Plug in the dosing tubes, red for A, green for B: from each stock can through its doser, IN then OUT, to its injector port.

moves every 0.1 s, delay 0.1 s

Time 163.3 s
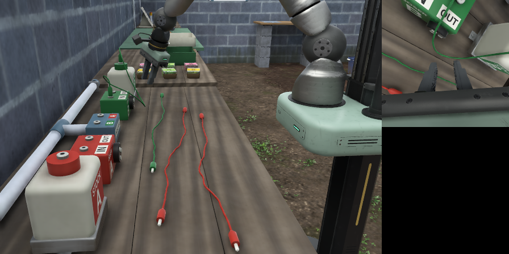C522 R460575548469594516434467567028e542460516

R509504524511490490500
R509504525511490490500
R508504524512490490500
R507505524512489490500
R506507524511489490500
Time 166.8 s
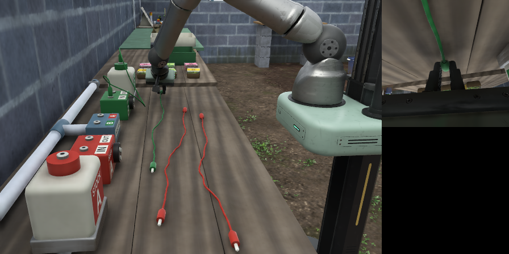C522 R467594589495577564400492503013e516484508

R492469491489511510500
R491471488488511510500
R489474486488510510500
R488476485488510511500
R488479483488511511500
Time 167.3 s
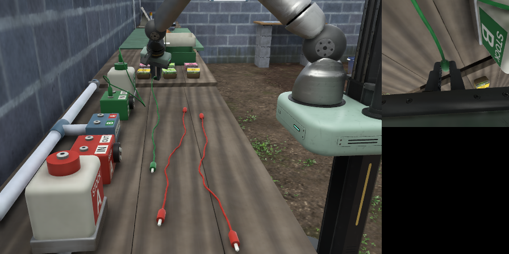C522 R462578582490588546407476526013e529471517

R487479482488511510500
R486481481488511510500
R486483480488511510500
R485485480489510510500
R484486479489510510500
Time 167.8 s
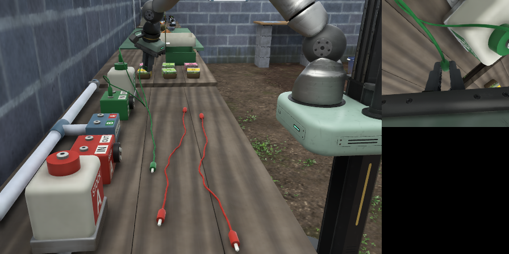C522 R456569572482594530419469549013e535467520

R485489478488511511500
R485490479488511511500
R485491479488510510500
R484493478488510510500
R485494478489511511500
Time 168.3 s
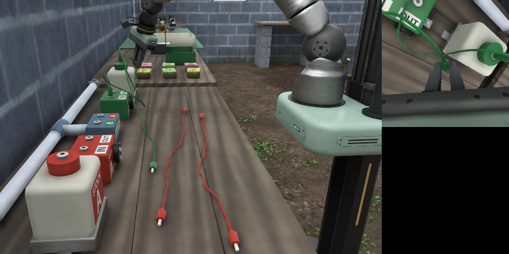C522 R447563560468594513437469572013e539464522

R485496478489511511500
R484498478488511510500
R485500479488510510500
R485502479489510511500
R485505480489511511500
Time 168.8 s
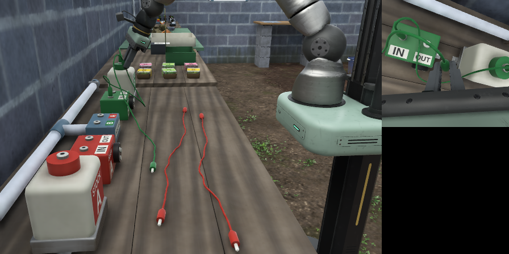C522 R438562546450586500462478590013e541463524

R485510481488511510500
R486513482488510510500
R487518486489510511500
R489521489489510511500
R493519494491508508500
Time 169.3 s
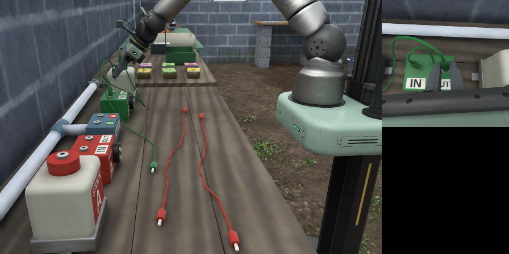C522 R431570537434574494485495599013e540470535

R496513498494505505500
R499507499497503503500
R500503500
hold
hold
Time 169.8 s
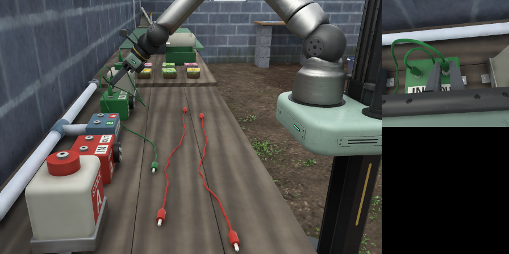C522 R430574537429571493491500600013e541474542

hold
hold
R500503500
R501506500
R501508500
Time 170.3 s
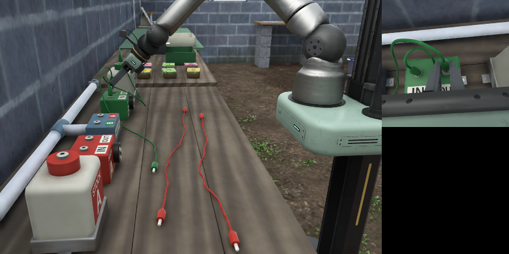C522 R430575537430571493490500600013e541475542

R501508500499500499500
R501510499
R502514499500500498500
R504517499499499496500
R505518498499499494500
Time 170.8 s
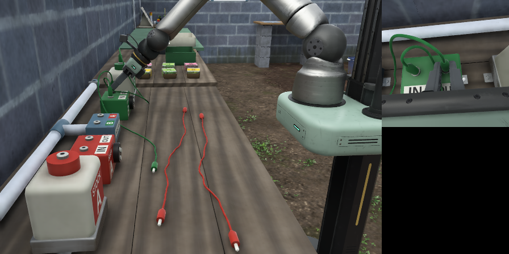C522 R430578537429571493491500600013e539477544

R506522498499500493500
R506524497498500493500
hold
R506520498
R504513499499499497500
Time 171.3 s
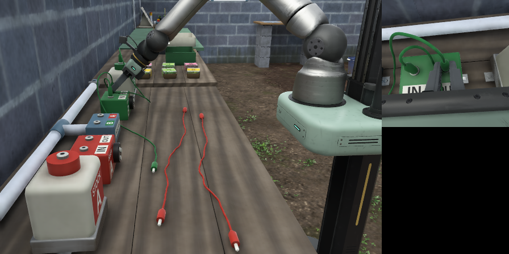C522 R430580537430572493491501600013e538478544

R502505499500499499500
R501500500500500500500
R501496500500500500500
hold
R500495500500500501500
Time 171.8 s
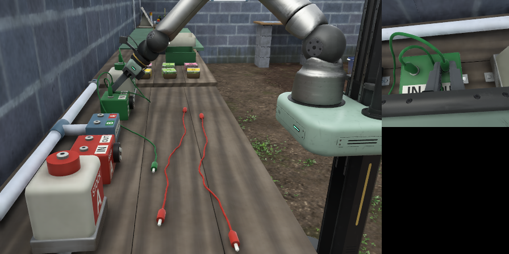C522 R430580537430571493490501600013e539478544

hold
hold
R501495500500500501515
hold
hold
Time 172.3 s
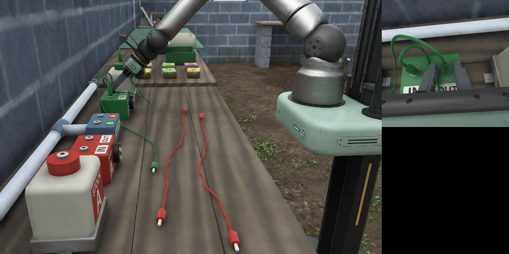C522 R430578537430571493490500600028e540477545

hold
R502501500
R509499499499501499500
R518496498498503497500
R527494492495505494500
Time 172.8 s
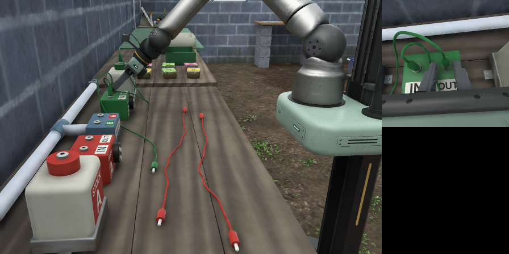C522 R434577536431572493492502600028e542475544

R531494484493508492500
R530495478491510490500
R527497474490510488500
R523498471490510488500
R521499468490511489500
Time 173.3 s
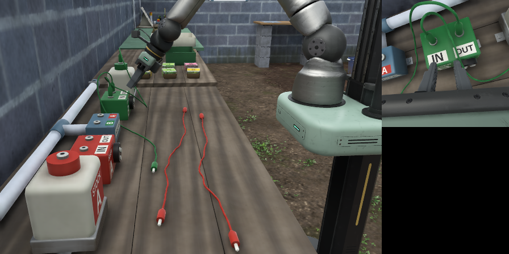C522 R450575524445583491512518598028e545461525

R519499467490512489500
R517500467489511488500
R516501465489511488500
R515502465490511488500
R513502464490511489500
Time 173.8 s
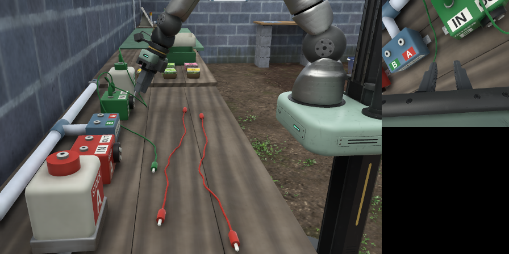C522 R460575508460590485536530588028e544456508

R512503465490511489500
R512503465490510488500e495501478
R511503463490510488500
R510504463490511489500
R509505464489511489500
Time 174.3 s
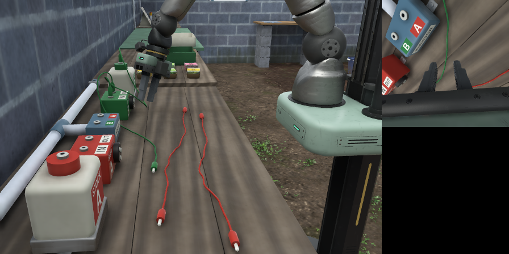C522 R468577486478594474563534570028e542456494

R509505463489511489500
R509505463490511489500
R508505463490511489500
R507506463489511489500
R507506464489511489500
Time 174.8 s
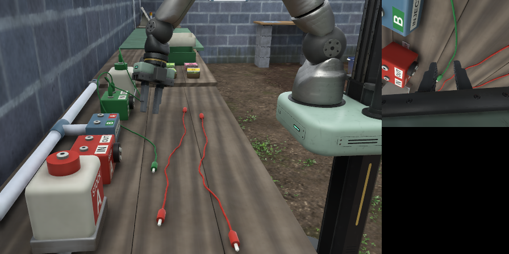C522 R473579465491591459583530547028e538459489

R507506464489510489500
R506507463490510489500
R506508463490511489500
R506509464489511489500
R505510465489511489500
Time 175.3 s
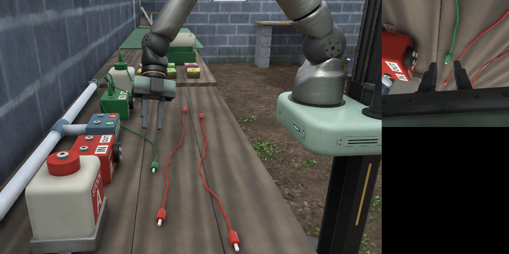C522 R477584445500582442596516524028e532464486

R504512465490511489500
R504514467490511489500
R503515476492509491500
R502514486494506494500
R501508494
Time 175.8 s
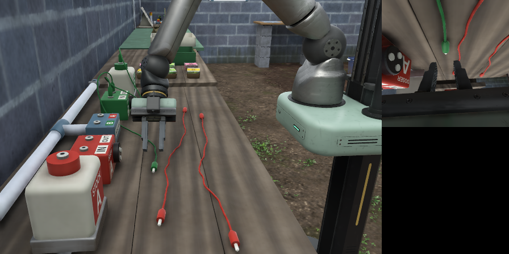C522 R479591430503571430600500505028e523473486

R500502499499501500500
hold
hold
R500512499500501500500
R501522498
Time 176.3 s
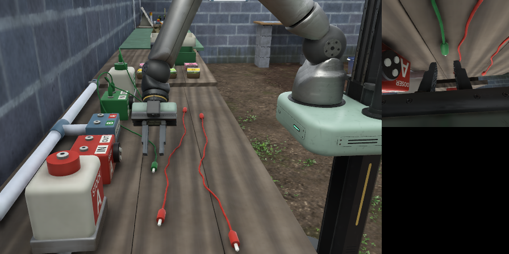C522 R479592429503571429600500504028e523473486

R500521499
R500514500
hold
R500502500
hold
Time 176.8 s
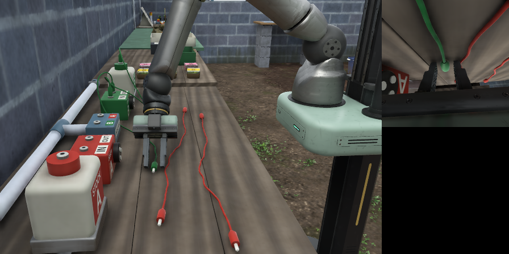C522 R480600429502571429600500503028e518479487

R500501500500500500472
hold
hold
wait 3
R498492501504498503500
R496482502509495505500
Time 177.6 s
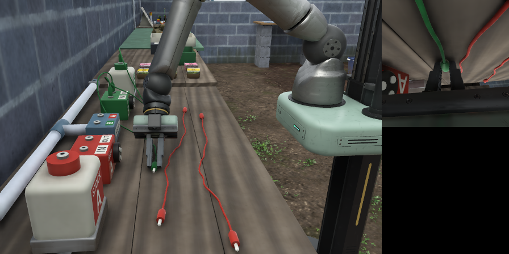C522 R480600429502571430600501504013e520478486

R495476504512493507500
R492475507513492508500
R489475511513492508500
R486477513514492508500
R485479514514491509500
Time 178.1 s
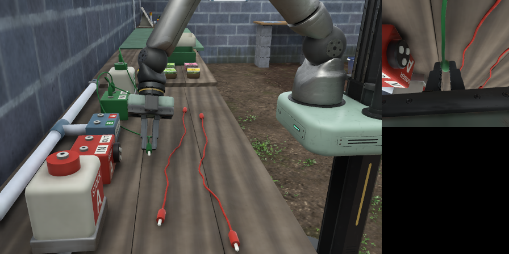C522 R476588432499584446598512517013e530467478

R485481514514491509500
R484483516514492508500
R483485516514492508500
R483487516514491509500
R483488516514491509500
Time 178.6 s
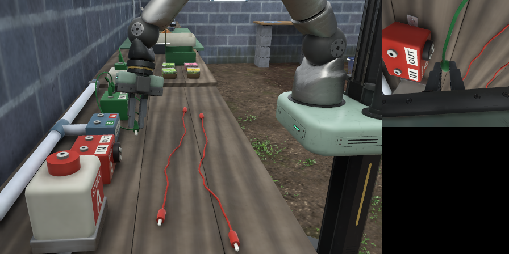C522 R467578441491595469590521538013e538462471

R483489517514492508500
R482490517513492508500
R482491517513492509500
R483493518514492509500
R483494517514492509500
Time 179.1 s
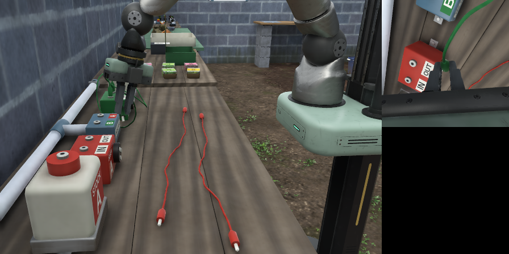C522 R457572450478597491578523557013e542461464

R482495517514491509500
R482497517514491508500
R483498517514492508500
R483500516514492509500
R483502516514492509500
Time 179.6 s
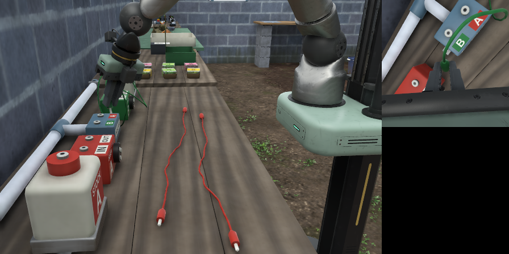C522 R445569460460591512562517576013e543465455

R483504516514492509500
R484506516513492509500
R485511514513491509500
R486515511513492508500
R490514507511494507500
